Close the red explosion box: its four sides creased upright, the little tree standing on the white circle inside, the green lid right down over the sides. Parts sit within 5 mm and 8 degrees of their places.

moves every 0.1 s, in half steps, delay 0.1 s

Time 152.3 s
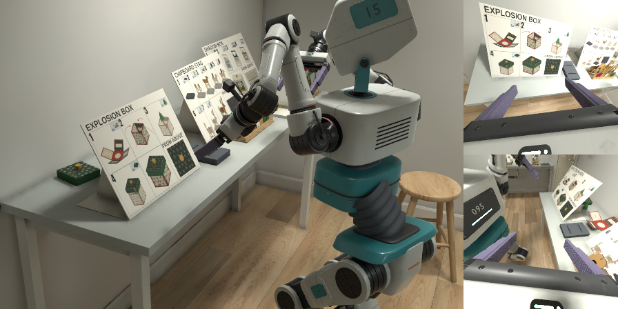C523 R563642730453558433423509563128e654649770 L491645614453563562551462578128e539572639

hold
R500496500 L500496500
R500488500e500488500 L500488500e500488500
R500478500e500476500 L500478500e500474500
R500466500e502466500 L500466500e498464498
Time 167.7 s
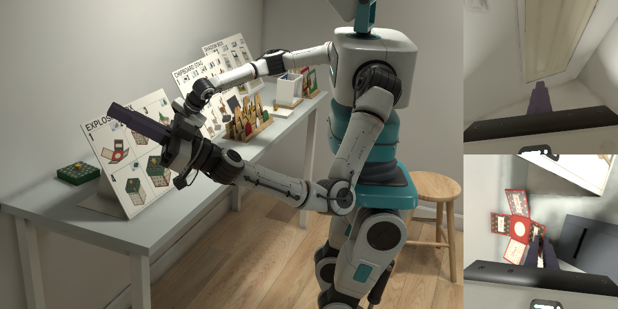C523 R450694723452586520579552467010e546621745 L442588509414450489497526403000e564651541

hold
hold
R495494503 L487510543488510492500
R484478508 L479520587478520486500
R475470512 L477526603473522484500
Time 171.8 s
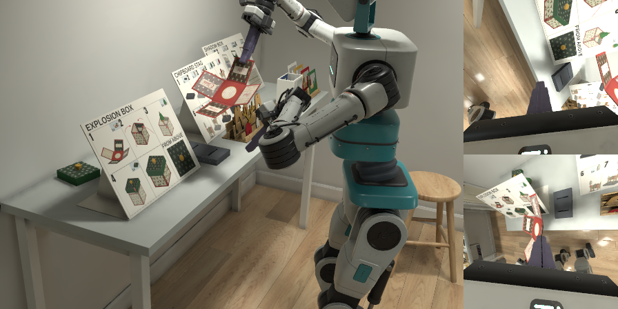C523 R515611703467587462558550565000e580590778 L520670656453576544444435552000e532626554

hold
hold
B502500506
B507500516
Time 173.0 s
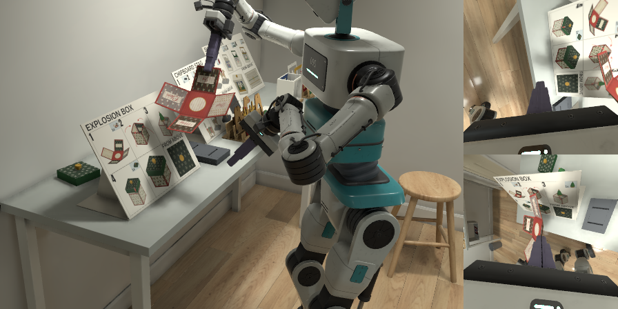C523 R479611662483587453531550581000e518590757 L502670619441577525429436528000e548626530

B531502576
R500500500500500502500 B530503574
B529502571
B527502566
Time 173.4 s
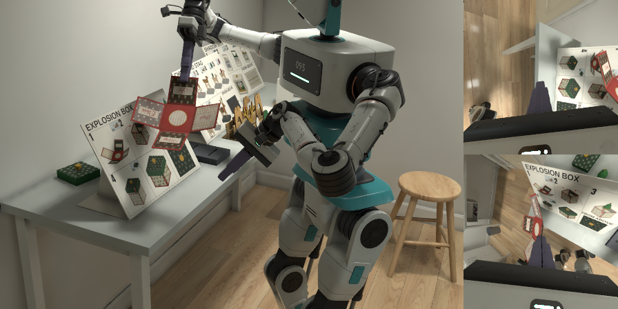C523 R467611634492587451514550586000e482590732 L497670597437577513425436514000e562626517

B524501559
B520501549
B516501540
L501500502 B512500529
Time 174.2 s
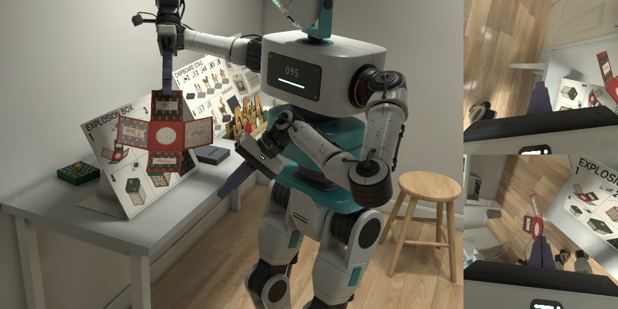C523 R461611607501587450498550587000e457590706 L498670576436577500423436499000e576626510

hold
R499504497
R497522497
R494544494
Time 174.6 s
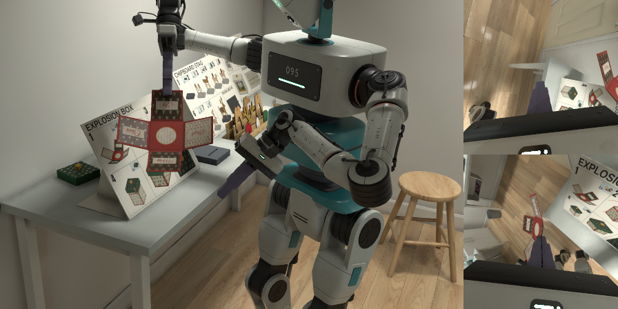C523 R461613607501587450498550587000e457591706 L498670576436577500423436499000e576626510

R489568488498500499500
R486582485
R484588484
R483588482
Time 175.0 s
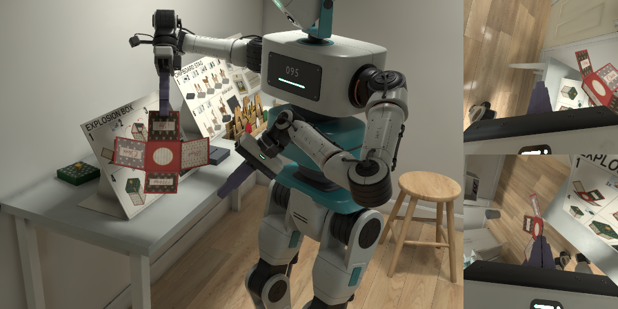C523 R458630604502586449498551586000e458597709 L497670576436577500423436499000e576626510

R483588482500502500500
R480588483
R480588483500502500500
R480588483502502501500e496524486 L497502501
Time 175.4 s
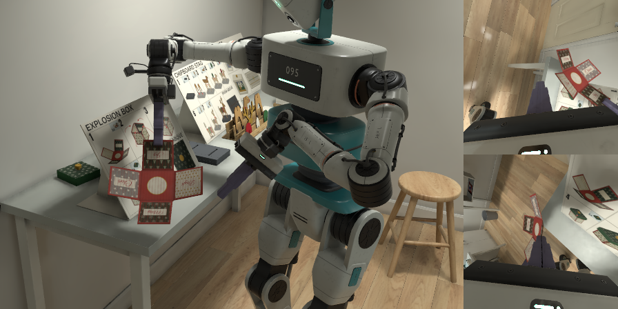C523 R454650600502586450499550586000e458603708 L497670576436577500423436499000e576626510

R482588484504502501500e494518485 L489514501
R485586487506502502500e494522481 L478530501500498500500
R486580485515502501500 L466544501
R485572482525500502500 L459550503500498500500
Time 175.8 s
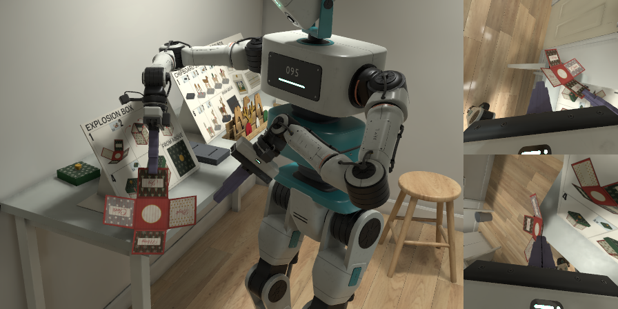C523 R450669596501589455500545589000e456609701 L493676577436577500423436499000e574629512

R484564480527498502500 L463544503
R483556482525498502500 L474534502
R486548485523500501500 L487518502
R490538486519500500500
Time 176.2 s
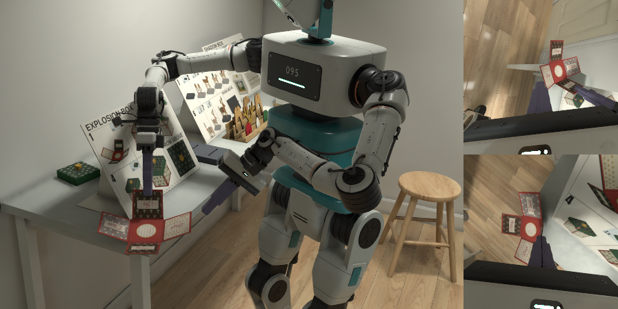C523 R447682592501596473498527596000e452612685 L487683577436577499423436498000e572632515

R494522492 L500500500500498500500
hold
R499504502
R499504502502500501500
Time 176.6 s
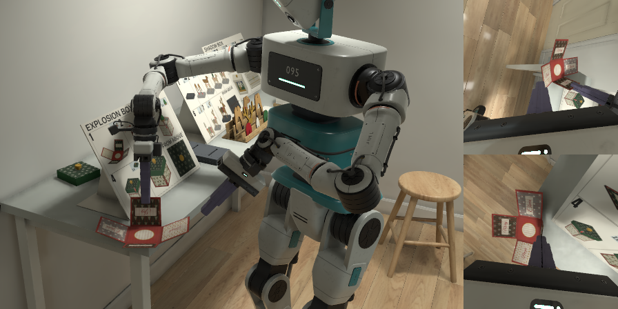C523 R446684591501597477498523597000e452613681 L487683577436577499423436498000e571633515

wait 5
L500500500
hold
hold
L498518499
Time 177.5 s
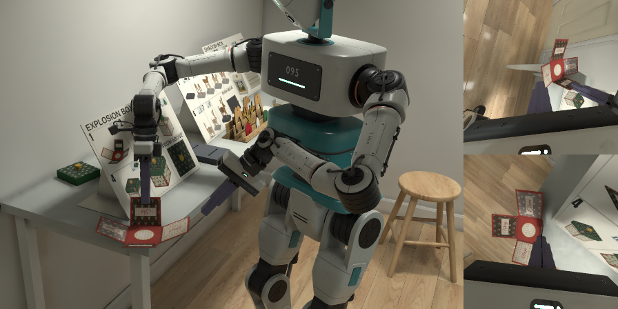C523 R446684591501597477498523597000e452613681 L487683577436577499423436498000e571633515

L494536498498502499500
L492542499
L490542499
L484542499
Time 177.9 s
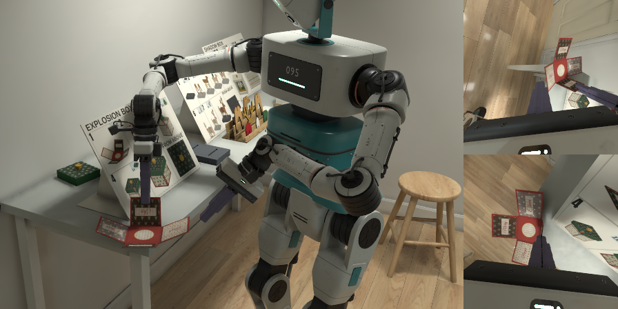C523 R446684591501597477498523597000e452613681 L486690577436577498423436499000e572636517

L473538499
L464524501
L460508499
L465484499
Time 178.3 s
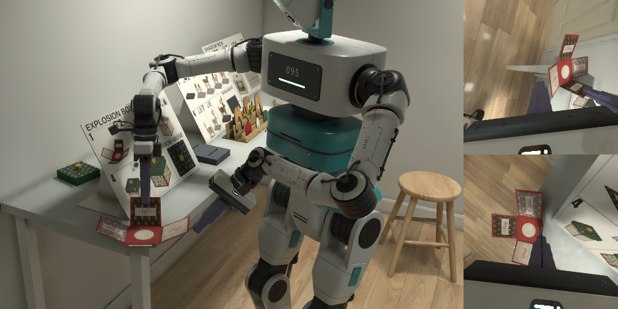C523 R446684591501597477498523597000e452613681 L478697577436577498423436499000e569638520

L471468499
L463456498
L450452498
L439462499
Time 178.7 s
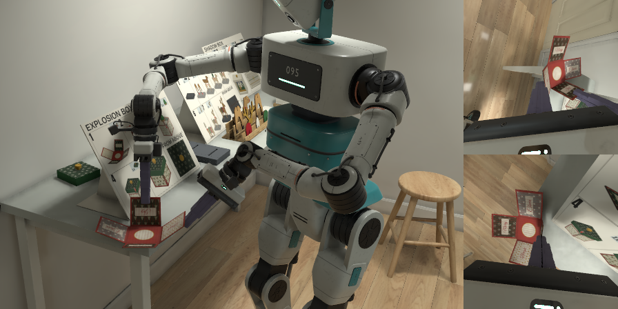C523 R446684591501597477498523597000e452613681 L471690576436577498423436499000e562633521

L433476499
L431496498e458486524
L431514498e461492529
L439532499
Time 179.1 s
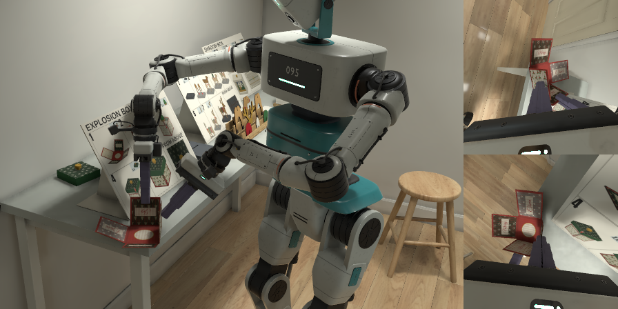C523 R446684591501597477498523597000e452613681 L456686576436577498423436499000e553630526

L450542498
L465538499
L477530499
L485526499
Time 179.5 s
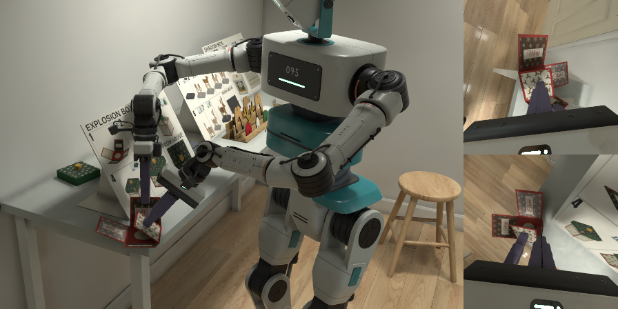C523 R446684591501597477498523597000e452613681 L446695576436577499423436499000e548632532

L492524499
L496514499
L500506500
hold
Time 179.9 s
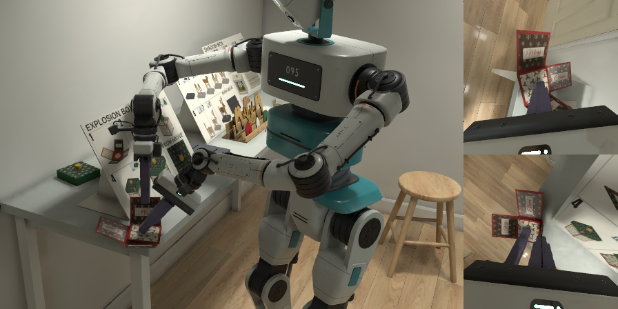C523 R446684591501597477498523597000e452613681 L445697576436577498423436499000e548634534

hold
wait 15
L511486499
L521466501
L536448499
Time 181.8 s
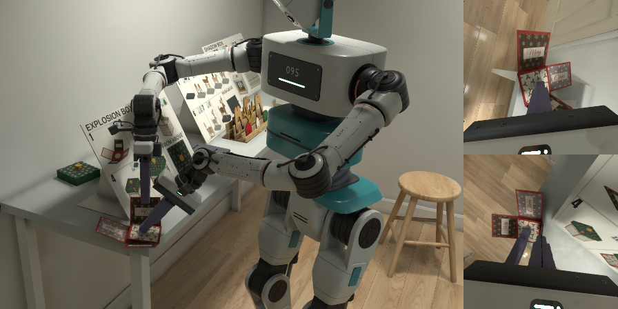C523 R446684591501597477498523597000e452613681 L447694576436577498423436499000e549633531

L551440500
L565442502
R499504502500498500500 L569452502
R496504499502490501500 L560474497500502500500
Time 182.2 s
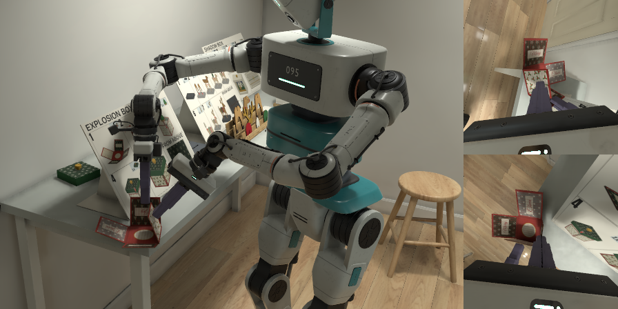C523 R446684591501597477498523597000e452613681 L458683576436577499423436499000e556629523

R491504497506480500500 L551496494500506500500
R487504496508472501500 L554514489501512498500
R485504495508468503500 L564522483501516498500
R485504495506466502500 L567534482500516500500e567498463
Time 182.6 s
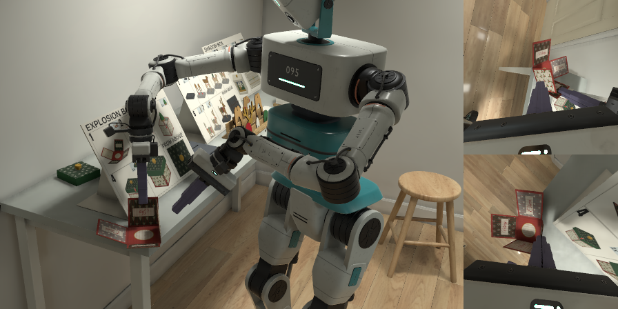C523 R443684590504598482479518596000e451612676 L473683574436577504424436505000e567629516

R483504494506464502500 L561542482500514500500
R483504494504464501500 L546538483501510498500
R484504492502464501500 L532530487501508498500
R485504493502464501500 L517518493
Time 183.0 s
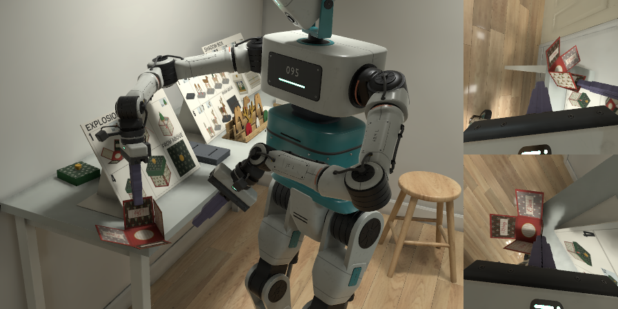C523 R440684588507599486457516589000e451612670 L483690571436577509424436511000e578629511

R486504491502464501500
R487504489500464500500
R489504488500464500500
R489504488501464503500
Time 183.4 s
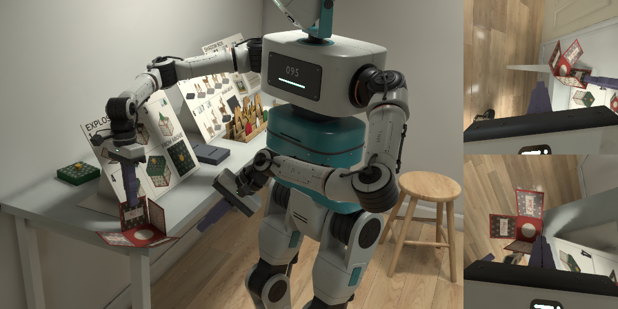C523 R437684586511599489432515572000e452612665 L484692570437577509424436512000e579630510

R489504488501464503500
R490504486502464501500
R492504487500464500500
R494504485499464502500
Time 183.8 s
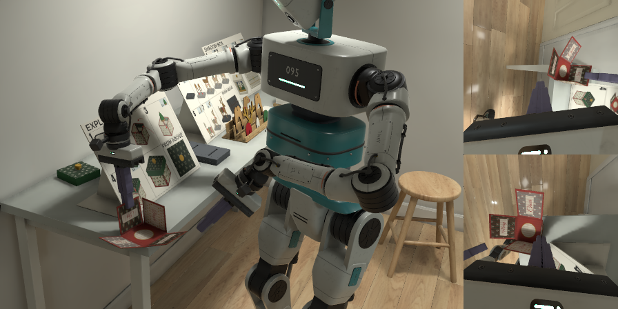C523 R434684583512599493415514551000e453611658 L484691570437577509424436512000e579629511

R494504485501464503500
R495504484501464503500
R495504484499464502500
R496504486500468500500
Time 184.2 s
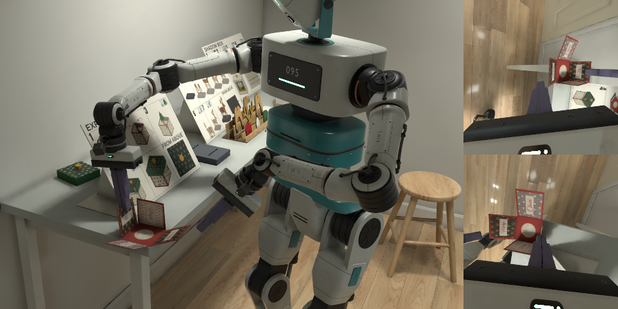C523 R434684580512599496405513530000e455610651 L484691570437577509424436512000e579629511

R497504489500474500540
R498504493499486502540
R501504498499494502540
R500504500500498500540
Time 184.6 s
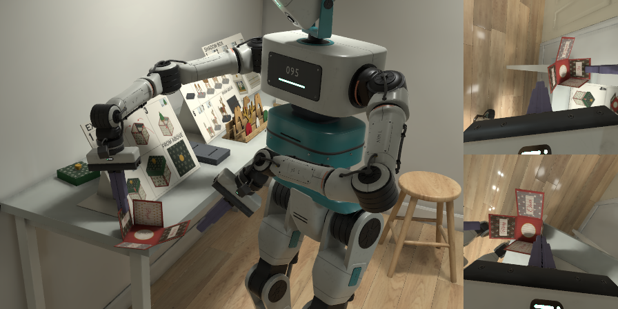C523 R433684578512599498402512515000e456610647 L484691570437577509424436512000e579629511

R500506500500500500540
R500504500500500500540
R500504500500500500540
R500500500500500500538
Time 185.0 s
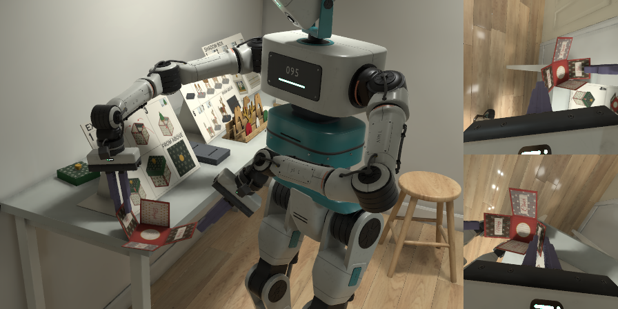C523 R433684578512599499402512515036e456610647 L484692570437577509424436512000e579630511

hold
hold
hold
hold
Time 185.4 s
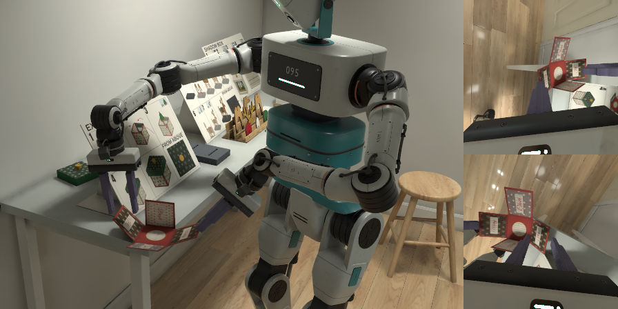C523 R433684578512599498402512515064e456610647 L484692570437577509424436512000e579629511

hold
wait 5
R497480501500502500500
R497460503500506500470
R502462507499518502500
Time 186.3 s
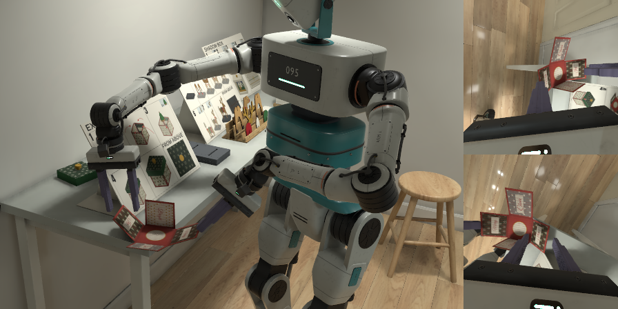C523 R433680578512599498402512517064e455608648 L484692570437577509424436512000e579629511

R507478511501530503500
R509490511503534503500
R510496509503534503500
R511498512501536503500
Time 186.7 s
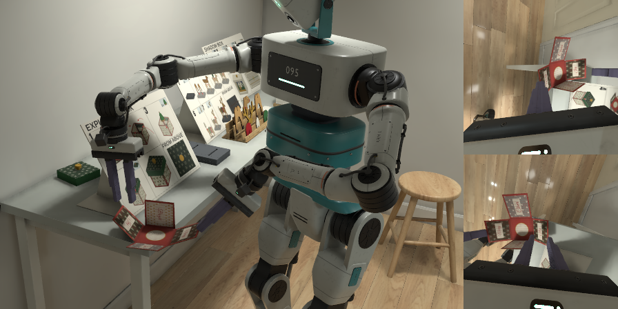C523 R435677581508600497410509543034e453607654 L484692570437577509424436512000e579629510

R511498512501536503500
R511498512503534503500
R511498510504534501500
R511498510504536501500
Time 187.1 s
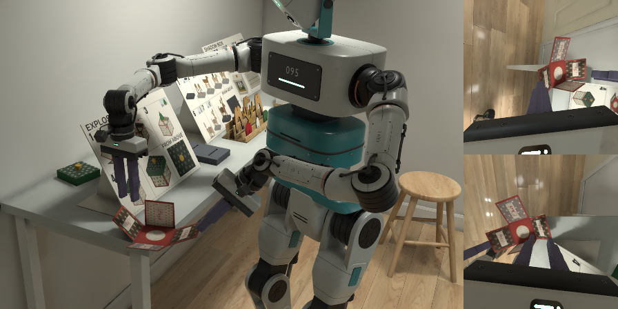C523 R437676583505600497423506563034e452607658 L484692570437577509424436512000e579629510

R512500508503534503500
R512500508503534503500
R511500506502536501500e497494508
R511502506502536501500
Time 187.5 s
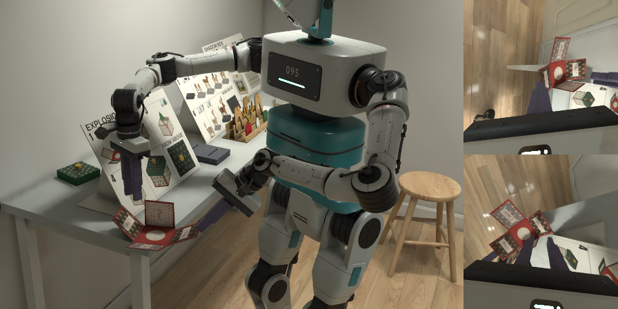C523 R439676585503600497443504582034e452606660 L484692570437577509424436512000e579630510

R513500504504534501500
R513500504504534501500
R514500503504534501500
R513502504504534501500
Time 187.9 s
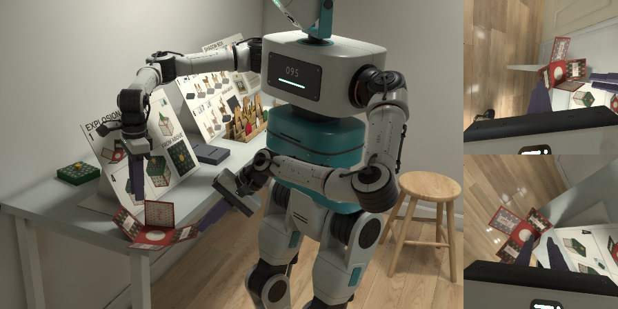C523 R442676586501600499467501594034e452606660 L484691570437577509424436512000e579630510

R514502503504534501500
R512502502504536501500
R513502500502536501500
R515502501502534501500
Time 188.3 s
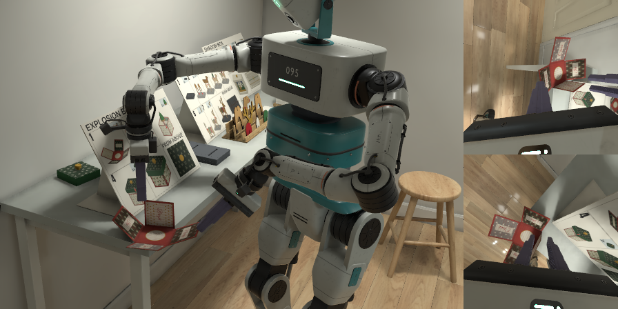C523 R445677586500600501493499600034e452607660 L484692570437577509424436512000e579630510

R514502503504532501500
R510502501504526501500
R508502501502520501500
hold
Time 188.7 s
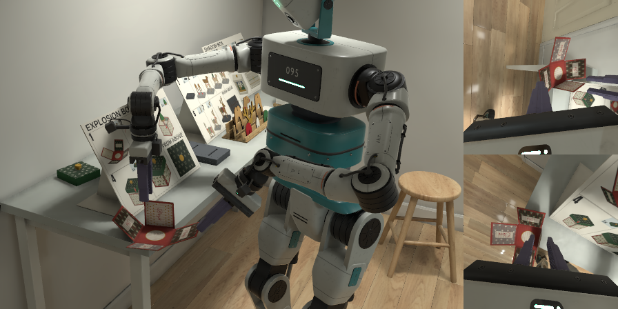C523 R448677586500600503515497599034e452607659 L484692570437577509424436512000e579630510

hold
R500500500501500498500
hold
hold
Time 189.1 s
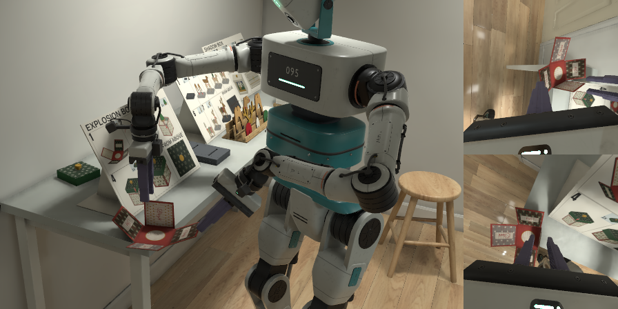C523 R448677586501600504515496599034e452607659 L484692570437577509424436512000e579630510

R515500499
R531502496499502502500
R537512496
R535522497
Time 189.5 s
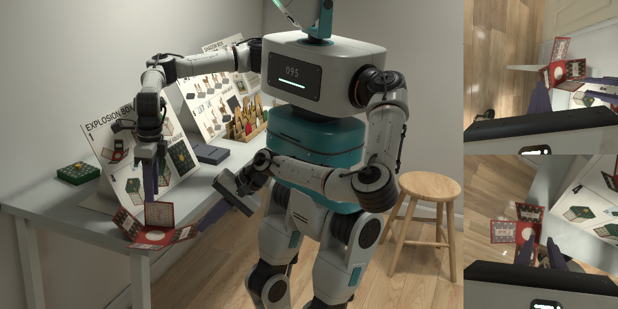C523 R453678586500600503516497599034e452608658 L484692570437577509424436512000e579630510

R522530499
R506532500
R500520500
hold
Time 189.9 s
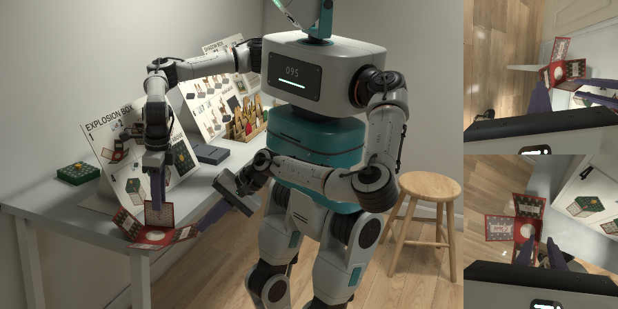C523 R456684586500600504516496599034e453611658 L484692570437577509424436512000e579630510

R500500500
R500500500498500499466
hold
R500500500
hold
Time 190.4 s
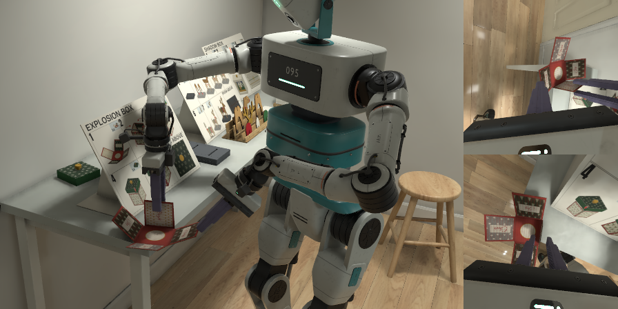C523 R456684586500600503516497599008e453611659 L484692570437577509424436512000e579630510

hold
hold
R497500501
R490500505496500501500
R479500508491500501500
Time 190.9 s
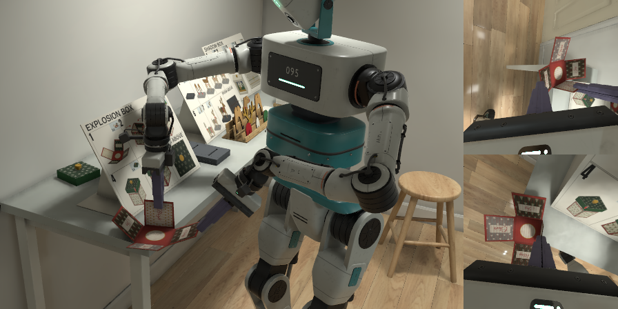C523 R455684586500600501516499599000e452611660 L484692570437577509424436512000e579630510

R475500513487500502500
R476500515482500503500
R478502516478498503500
R482502515478498503500
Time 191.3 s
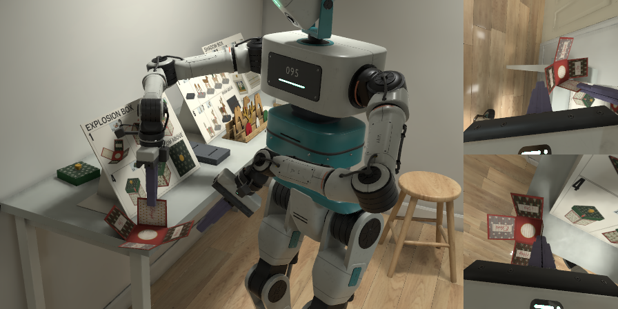C523 R449684589498599486515514598000e451612672 L484692570437577509424436512000e579630510

R491500510487500502500
hold
hold
hold
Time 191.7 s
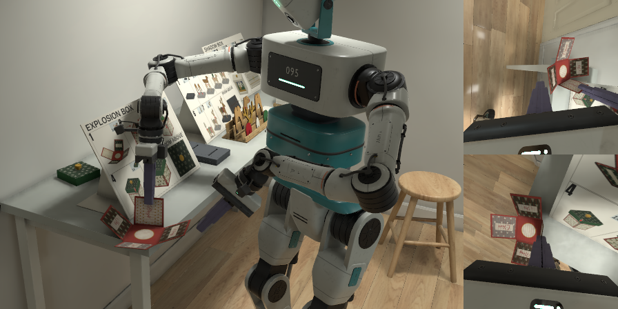C523 R448684590497598482515518597000e451612677 L484692570437577509424436512000e579630510

L489518503
L475534504501500503500
L466528506
L462510506500500500500
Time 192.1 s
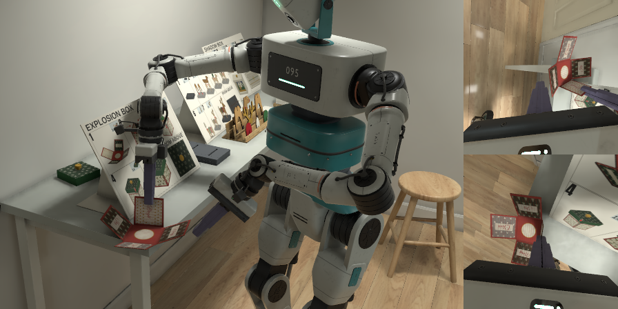C523 R448684590497598483515518597000e451612677 L480697571436576510425435511000e576633513

L464486507
L469468504
L465456505
R500500500 L451452507
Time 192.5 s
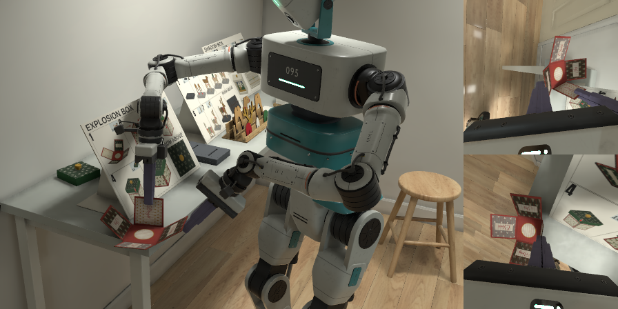C523 R448684590497598483515518597000e451612677 L472691572436576510424436511000e569630515

L440462510
L434478510
L431496511
L434514510
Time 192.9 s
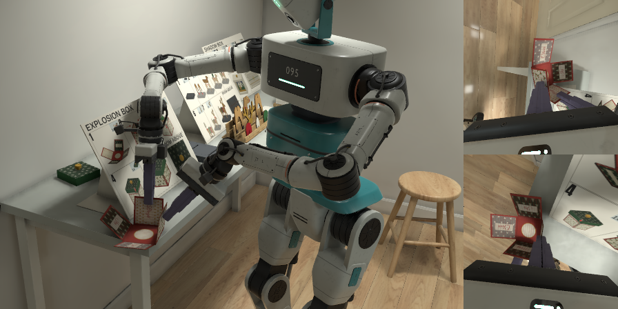C523 R448684590497598483515518597000e451612677 L458686574437577510424436512000e558626520

L442532508
L454542506
L466536506
L475528504
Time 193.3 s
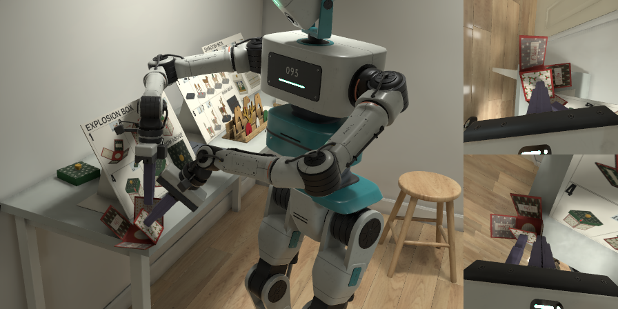C523 R448684590497598483515518597000e451612677 L446694576437577510424436511000e551629527

L485524501
L493524502
L498516499
hold
